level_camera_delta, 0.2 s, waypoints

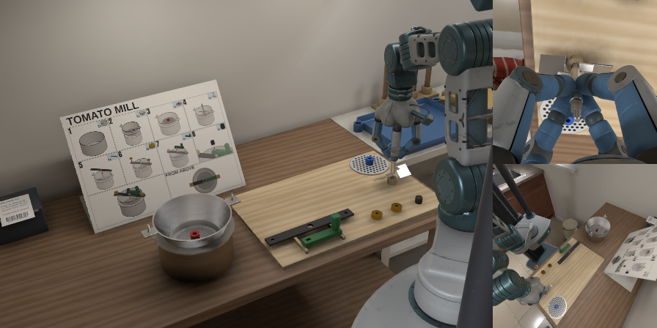R 340 755 1263, 0 100 0, -97 0 25, 6, tips 0 -12 156, 14 0 157, 0 13 157, -11 0 157. Camera 861, -3 52 85, 100 6 0

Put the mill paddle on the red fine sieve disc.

R490454495500500500494t500513493i479500487m500479488r521500487
